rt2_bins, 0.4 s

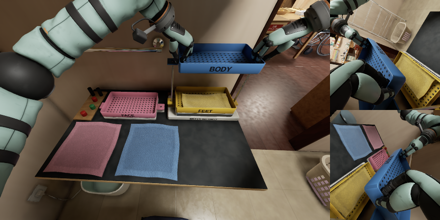R 615 -273 281, 31 1 -95, -1 100 1, 0, tips 14 37 104, 18 45 105, 5 46 105. L 611 -20 281, 31 3 -95, -2 100 2, 0, tips 13 -34 104, 18 -43 106, 5 -44 104. Base. Head 3 32. Camera 233 4 469, 66 5 -75, 5 -100 -2

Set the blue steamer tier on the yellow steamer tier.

0 130 127 120 128 127 130 255 128 128 128 128 128 128 128 128 128 129 127 120 126 127 128 255 129 128 128 128 128 128 128 128 129 128 128 128 128 128
